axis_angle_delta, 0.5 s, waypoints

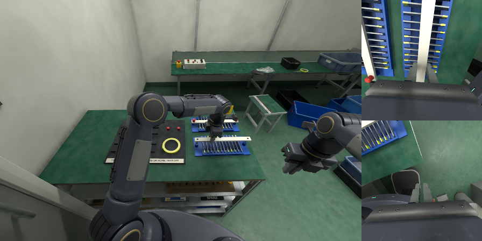R 352 -301 181, 0 0 -100, 0 -100 0, 8. L 516 -34 75, 0 0 -100, -96 -27 0, 23. Base. Camera 52 18 636, 69 17 -70, 24 -97 0

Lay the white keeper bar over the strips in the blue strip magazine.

right gripper: 0.9
left position: 0.0 0.0 -0.4; rotation: -0.89 -0.35 -0.27 0.1; gripper: 0.0
base: 0.0 0.0 0.0
